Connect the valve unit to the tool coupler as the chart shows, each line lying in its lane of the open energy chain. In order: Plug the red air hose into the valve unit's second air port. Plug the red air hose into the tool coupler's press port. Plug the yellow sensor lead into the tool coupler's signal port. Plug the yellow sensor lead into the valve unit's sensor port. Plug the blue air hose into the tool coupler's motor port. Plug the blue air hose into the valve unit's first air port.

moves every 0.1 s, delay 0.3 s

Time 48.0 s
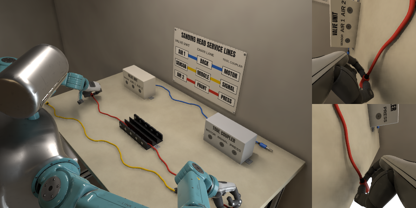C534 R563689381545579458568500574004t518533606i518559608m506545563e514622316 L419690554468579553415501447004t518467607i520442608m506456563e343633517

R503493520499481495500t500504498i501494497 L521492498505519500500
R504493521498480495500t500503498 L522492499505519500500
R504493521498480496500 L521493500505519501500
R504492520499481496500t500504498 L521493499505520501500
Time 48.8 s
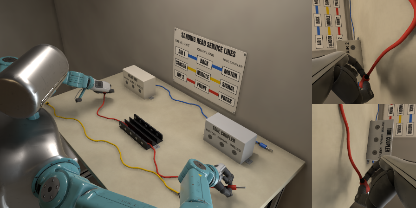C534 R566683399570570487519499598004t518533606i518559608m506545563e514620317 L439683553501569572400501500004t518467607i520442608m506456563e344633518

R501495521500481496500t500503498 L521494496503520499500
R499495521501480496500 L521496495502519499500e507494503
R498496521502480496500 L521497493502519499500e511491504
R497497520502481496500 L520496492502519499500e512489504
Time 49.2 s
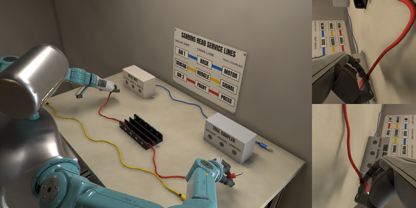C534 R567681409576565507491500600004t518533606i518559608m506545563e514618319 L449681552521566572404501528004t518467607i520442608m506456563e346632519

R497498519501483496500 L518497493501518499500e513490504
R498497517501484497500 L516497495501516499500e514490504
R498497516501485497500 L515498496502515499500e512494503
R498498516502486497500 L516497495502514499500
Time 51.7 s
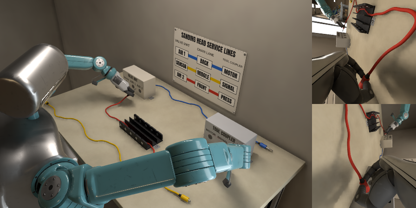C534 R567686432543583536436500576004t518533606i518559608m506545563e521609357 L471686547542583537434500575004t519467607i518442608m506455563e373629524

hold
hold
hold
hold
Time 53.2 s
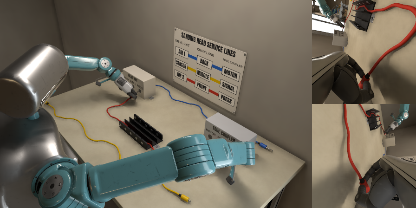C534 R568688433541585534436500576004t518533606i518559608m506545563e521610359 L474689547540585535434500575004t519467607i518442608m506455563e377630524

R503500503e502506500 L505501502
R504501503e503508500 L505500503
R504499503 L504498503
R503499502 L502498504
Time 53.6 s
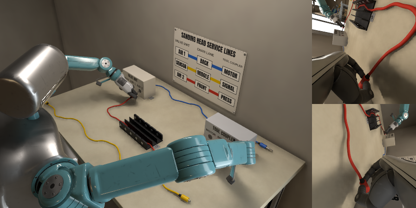C534 R569688434541585534436500576004t518533606i518559608m506545563e522612359 L475689548540585535434500575004t518467607i518442608m506455563e378630524

R503497503 L502495504
R502497502 L501495503
hold
hold
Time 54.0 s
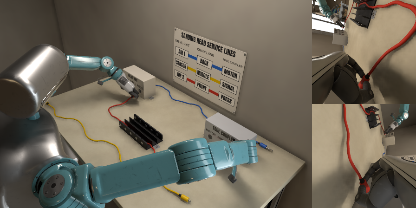C534 R570688435541585534436500576004t518533606i518559608m506545563e522613360 L476688549540585535434500575004t518467607i518442608m506455563e380631524

hold
hold
hold
hold
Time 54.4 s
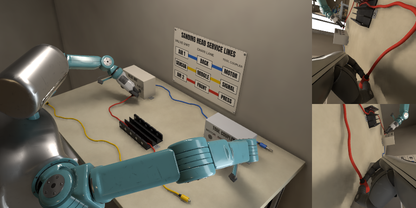C534 R570687435541585534436500576004t518533606i518559608m506545563e522613361 L476688550540585535434500575004t518467607i518442608m506455563e380631524

R501499501t501507496i502491495e502504499 L500498501t500484490i504518486
R502498501t501508496i502490495e503506498 L499497502t500483490i504519486
R503498501 L500496503t501481489i505521485
R503498502t500508496 L501497503
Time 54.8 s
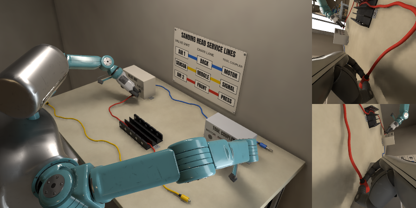C534 R571687435541585534435500576004t518533606i518559608m506545563e522613360 L476687550540585535434500575004t517467607i518442608m506455563e380630524

Rt500510495i502488493 L502497503
R503499502t501512494i503486492 L502499503
R503499503t501514493i503485491 L503499503
R504500503t501516491i504483489 L503500503
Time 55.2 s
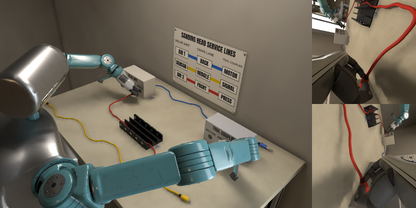C534 R571687436541585534435500576004t518533606i518559608m506545563e522614360 L476686551540585535434500575003t516467607i519442608m506455563e381630524

R505500503t501518490i504481488 L504500504
R505499504t501519489i504481487 L505500504
R506499505 L506499505
R508499506e501509504 L506499506
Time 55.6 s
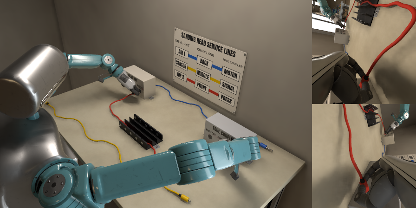C534 R572687437540585534435500576004t518533606i518559608m506545563e522615362 L477686551540585535434500575003t516467607i519443608m506455563e382631524

R510499507501500500500e502513505 L508500508
R511498508e502513506 L509500509
R511498509e502514507 L510500510
R510498508e502514505 L509500509
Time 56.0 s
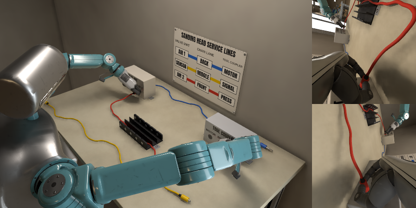C534 R574687438540585534435500576003t519534606i518559608m506545563e523619363 L478686552540585534435500576004t517467607i519442608m506455563e385631523

R509498506e501510505 L507500508
R509498506e501508504 L508500508t502480488i504520487
R509498506
L507500508
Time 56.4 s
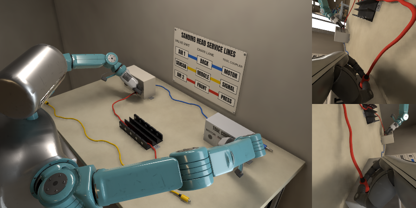C534 R575687439539585535434500575003t520534605i518559608m506545563e523623364 L480686554540585534435500576004t518467607i519442608m506455563e388632523

hold
hold
hold
R505498503 L503501504
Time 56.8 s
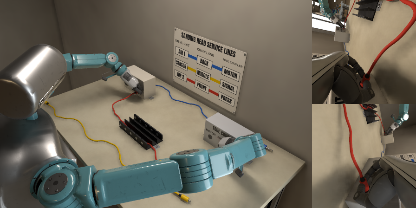C534 R576687439539585535434500575003t520534605i518559608m506545563e524624364 L480686554540585534435500576004t520467607i519442609m506455563e389632523

R501498500 L500501502
R499498498 L497501500
R497498497 L496501499
R497498498 L496501499
Lt501480487i504521484
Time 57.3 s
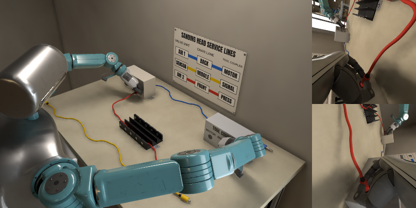C534 R575687439540585535435500576003t520534605i518559608m506545563e524623362 L480686554540585535435500576004t520467607i519442609m506455563e387632523

hold
L498500499
hold
R499499500 L499499499500500500500
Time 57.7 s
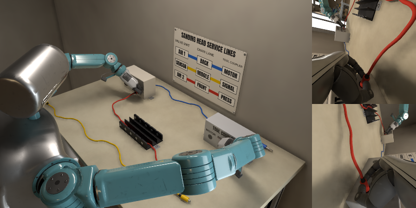C534 R575687439540585535435500576003t518534606i518559609m506545563e524622361 L480686554540585535434500575004t518467607i519441610m506455563e386632524

Rt502518489
hold
hold
R500499500 L499499500
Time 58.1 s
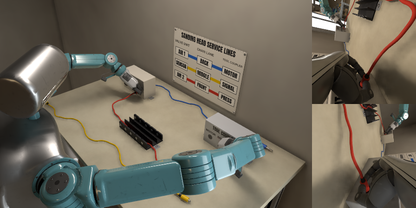C534 R575687439540585534435500576003t518534606i518559609m506545563e524622361 L480686554540585535434500575004t518467607i519441610m506455563e386632523

hold
hold
Lt502481488i504522483
Rt501513494i503486491 Lt502486492i503517489
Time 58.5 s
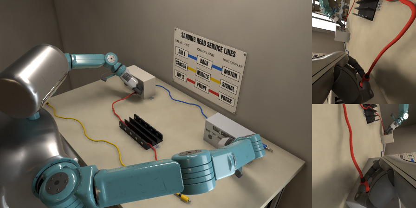C534 R575687439540585535435500576003t519534605i518559609m506545563e524623361 L480686554540585535434500575004t518467607i519441610m506455563e386632523

Rt500504498i501495498 Lt501496498i501505497
Rt500499500i500501500 Lt500501500i501500500
Rt500498500 Lt500502500i501499500
Rt500498500i500502500 L500500500t500503501i500498500
Rt500497500i500502499 Lt500503500i500498499
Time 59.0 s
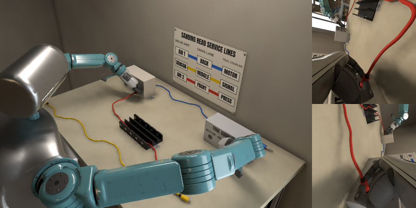C534 R575687439540585535435500576003t519534606i518559609m506545563e524622361 L480686554540585535434500575004t519467607i518441610m506455563e386632523

Rt499494500i499507499m500499502 Lt499506500i499492498m500501502
Rt499492502i499507499m500499506 Lt499506499i499491498m500501506
Rt498496500i499505499m500498507 Lt499503500i499494499m500502507
Rt499499500m500499507 Lt499500500i499499499m500501507
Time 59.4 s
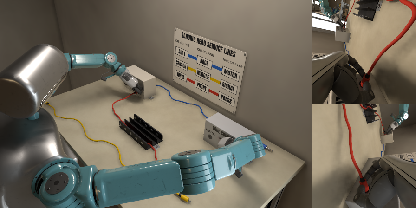C534 R575687439540585535435500576008t519531606i518562609m506545563e524622361 L480686554540585535434500575009t519470607i519439610m506455563e386632523

Rm500500506 Lm500500506
hold
R499498499 L499498499
R496489497501501498500 L496490497m500500501
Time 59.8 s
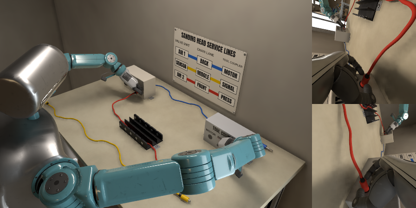C534 R575687439540585535435500576015t517526606i517568608m506543571e524622361 L480686554540585535434500575015t517474607i518432608m506457571e386632523

R493480493503502497500 L492482495
R491478490503506496500 L490480494500498500500
R491483489502511496500 L489484495500496500500
R490487488502515496500 L488488496500494500500
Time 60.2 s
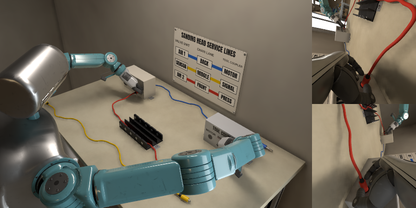C534 R574684438542584535436500577015t517526606i517568608m506543574e523618357 L479683553540585535434500575014t517473607i517432608m506456574e383630524

R490489487502517496500 L486489496500493500500
R489489485502518497500 L482490495500492501500
R487491485502518498500 L478491496499490501500e473486497
R485492485502519499500 L470493496499487500500
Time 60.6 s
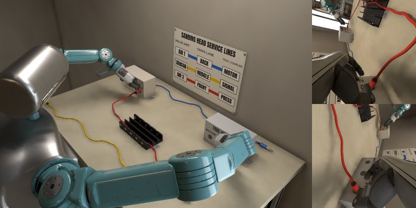C534 R571677433553580530450500587015t517526606i517568608m506543574e520607346 L474677551538584538429500571014t517473607i517432608m506456574e375626524

R484494485501518500500 L463494496498484500500
R483496485500517501500 L458497496498482500500
R483497486500516502500 L456498497498482500500e454511489
R483498487500516503500e483477509 L455499498498481500500
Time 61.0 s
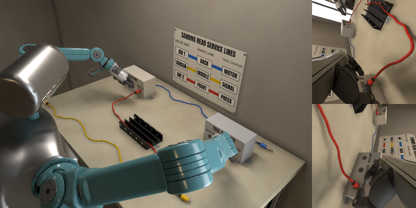C534 R565673426561577517475498597015t517526606i517568608m506543574e513594344 L463673550531585543418500558014t517473607i517432608m506456574e361621522

R483498487500515503500e487484503 L454498499498481501500
R483499487499515503500e490489498 L454498498498481501500
R482499487500515503500e492491497 L454498498498481501500
R482499487500515503500e492492497 L455499498498481501500
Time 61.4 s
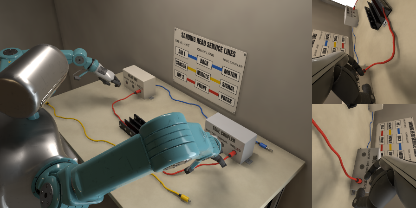C534 R558672420561579503498497600015t517526606i517568608m506543574e506584347 L444673549519586548406502534014t517473607i517432608m506456574e342627517

R483498487500515503500e493493497 L455499498498481501500
R483499487500515503500e494494496 L454499498498481501500
R483499487500515503500e495495496 L454498499498481500500
R483499486500515503500e497498495 L454499499498481500500
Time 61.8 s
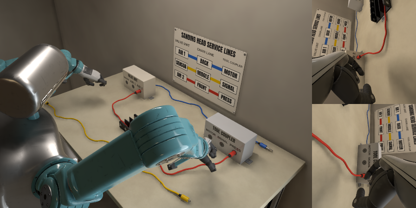C534 R551671413557582490520497598015t517526606i517568608m506543574e503581345 L424672548505587548400502507014t517473607i517432608m506456574e328638508

R483500486500515503500e499500494 L454500499498481501500
R482503486500516503500e503504495 L453503498498481501500
R481507486500516502500e507509497 L452508498498482501500
R480512486500516501500e513515499 L451513498498482501500
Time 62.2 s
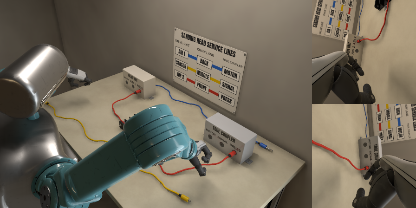C534 R543671407550584479541498591015t517526606i517568608m506543574e502580342 L404671547492589546402502480014t517473607i517432608m506456574e318649497

R480516486499516501500e518521502 L451516497499482501500
R481520486499516501500e522525504 L452519496500484501500
R482521487500515500500e521525508 L455521497500485501500
R486517489500512500500e517524508 L464518498500488501500
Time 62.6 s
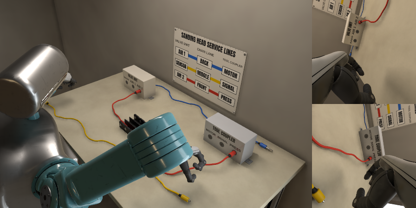C534 R535675401541585469561499579015t517526606i517568608m506543574e507586341 L383675546481590540411501455014t517473607i517432608m506456574e312659482

R490513492500508500500e512518505 L475513498499492500500
R495507496500504500500e507511503 L487506499499496500500e495500489
Re502504502 L496502500
hold
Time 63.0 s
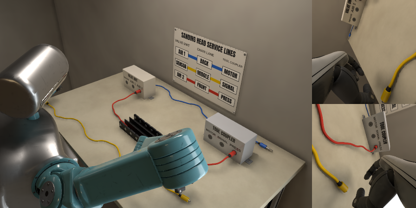C534 R528682395534586461575500566015t517526606i517568608m506543574e514596344 L366683544473590535421501438014t517473607i517432608m506456574e308664469

R500500500
Rt500499500i500501500
R499503500t499497500i499503500e502504500 L499502499500498500500
R499506500499500500500e505509501 L497506498501494500500
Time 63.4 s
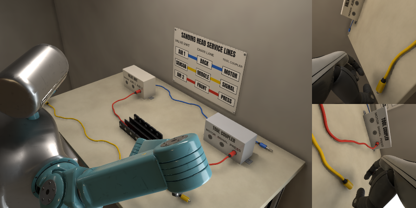C534 R527683395533586461577500564015t517526606i517568608m506543574e515597344 L364684544472590534423500436014t517473607i517432608m506456574e308663468

R498512500i500502500e509516502 L496512496501490500500
R498518500499499500500e511522503 L495517495500488501500e499502494
R498522499e512526503 L495520495500490501500e496495494
R499522500e510524504 L497522497e493488494
R499517500e506515504 L499516499e495490496
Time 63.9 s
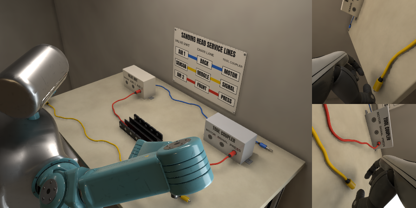C534 R526687395533585460577501564019t516523606i517571608m506543574e518603345 L362687543469589532430501429014t517473607i517432608m506456574e308665466

R500508500 L500508500e498495499
hold
hold
hold
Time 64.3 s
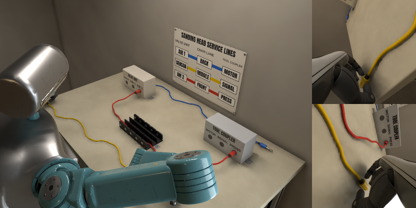C534 R526695394533585460576501565019t516523606i517571608m506543574e521610346 L361695542466589530435500424014t517473607i517432608m506456574e306661464

Rt501505500i500495500 Lt500495500i500505500
hold
Lt501496500
Ri500495500 Lt501498500i501505500
Rt500501500i500495500 Li501505500
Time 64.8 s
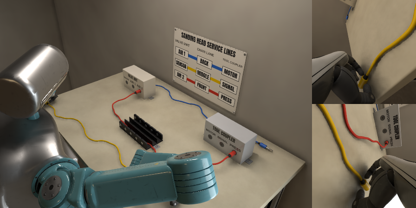C534 R526695394534585460576501565016t517525606i517569608m506543574e521610346 L361695542466589530434500424011t517472607i517434608m506456574e306661464

Rt500501500 Lt500498500i501505500
Rt500503500i500495500 Lt500500499i500501500
Rt500504500i500495500 Lt500498498i500503498m500500499
Rt500504500 Lt501493496i501507496m500500497
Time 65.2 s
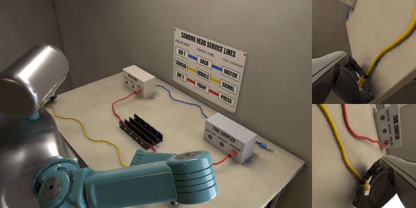C534 R526695394534585460576501565010t517528606i518563608m506543574e521610346 L361695542466589530434500424006t518469607i518440608m506456574e306661464

Rt500501500i500499500 Lt501490495i502509495
Rt501503498i501496498m500500499 Lt500495497i501506497m500500497
Rt501506497i502493496m500500497 Lt500497499i501505498m500500497
Rt501509495i502490494 Lm500500497
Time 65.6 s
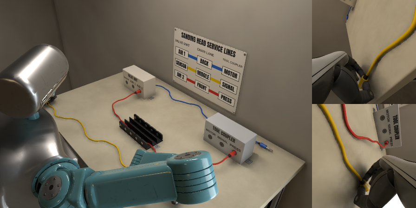C534 R526695394534585460576501565006t517531607i518560608m506543574e521610346 L361695542466589530434500424004t518467606i518441607m506456572e306661464

Rt500505498i501493497m500500497 Lm500500497
Rt500503500i501494498m500500497 Lm500500497
Ri501494498m500500497
R502500498t500503499m500500497 L502499501m500500497
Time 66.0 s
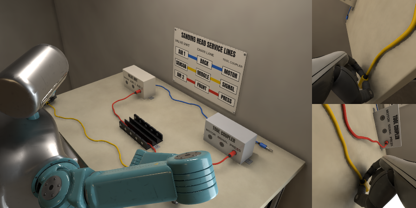C534 R526695394534585460576501565003t518533605i519559607m506543571e521610346 L361695542466589530434500424003t518467606i519441608m506456569e306661464

R508497492500498500500t500505498i501492496m500500497 L508496505500501500500e500490513
R515494486500497499500m500500497 L515493509500502500500e500482523
R519491481501496499500t500503499i501494497m500500497 L520490512500503500500m500499498e503485528
R521488479500496500500t499504498i501494496m500500497 L523488513500504500500e508491530
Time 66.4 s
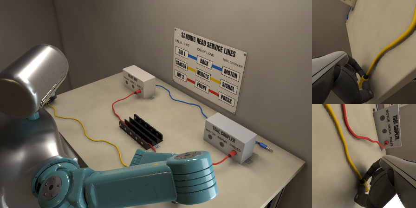C534 R526695394534585460576501565004t518533606i518559608m506543568e520609343 L362695542466589530434500424003t518467606i519441608m507456565e306660466

R521482478500497500500t500505498i502492496m500501498 L526482513500505500500e511492532
R520476478500499499500t500506497i502491495 L529476512501505500500
R517469479500502499500t500507496i502490494m500501499 L530469510502504501500
R516467482499503499500t500508496i501489494 L532466508503503502500
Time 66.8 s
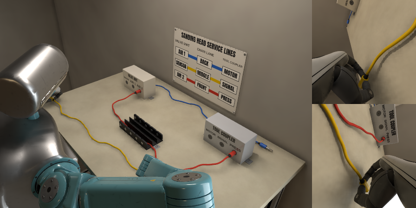C534 R535690386536585462572500569004t518533606i518559608m506543564e515610324 L370690547467589531431500428004t518467606i519441608m506455563e309654479

R520469486498503499500t500509496i501489493 L537469509503503503500
R526476490498503499500t500508496 L541476510503503503500
R532485496499503499500 L545485511503503502500
R536493501499503498500 L547493512503502502500t500496498i501507496
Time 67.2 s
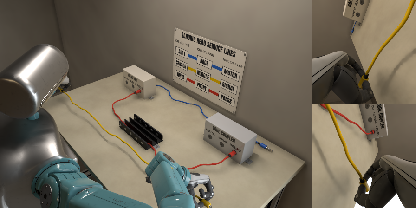C534 R542677378536585461573500568004t518533606i518559608m506545563e507613310 L384677551467588536427501432004t518467606i519441608m506455563e316646495

R538498504 L547498512503502502500t500495498i501508496
R537500505499501499500 L544501511502501502500t500493497i501509495
R530500504499501499500 L535500509502501502500t500492497i502510495
R520500503 L525501507502501501500t500491496
